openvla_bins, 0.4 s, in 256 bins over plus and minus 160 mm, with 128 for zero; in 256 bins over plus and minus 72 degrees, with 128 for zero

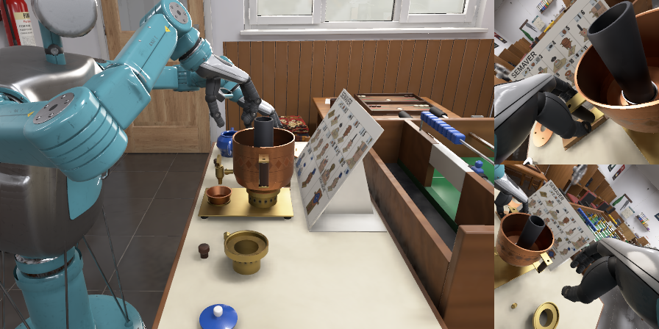R -28 -94 780, 9 90 43, 95 -21 25, 37, tips 15 21 124, 24 73 125, 7 73 125. L 45 -76 1110, 7 93 37, -100 6 6, 38, tips 14 -21 124, 24 -73 126, 6 -73 125. Base. Camera 529, -1 -92 -40

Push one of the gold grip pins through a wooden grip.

128 128 128 128 128 128 100 128 128 128 128 128 128 128 128 128 129 114 150 129 131 130 100 128 128 128 128 128 128 128 128 128 128 128 128
